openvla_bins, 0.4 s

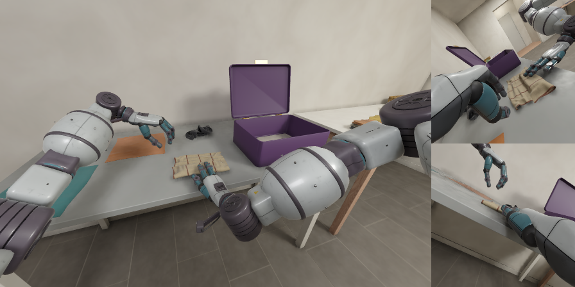R -31 209 615, -21 56 80, -22 -83 51, 35, tips 72 128 91, 37 177 119, 6 189 126. L -232 -6 700, 34 79 51, -92 40 -1, 28, tips 21 -34 153, 29 -82 154, 6 -83 155. Base. Head -16 28. Camera 1215, 0 -88 -47

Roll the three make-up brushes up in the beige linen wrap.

126 125 134 128 128 128 72 128 128 128 128 128 128 128 128 128 128 128 128 128 128 128 60 128 128 128 128 128 128 128 128 128 128 128 128 128 128
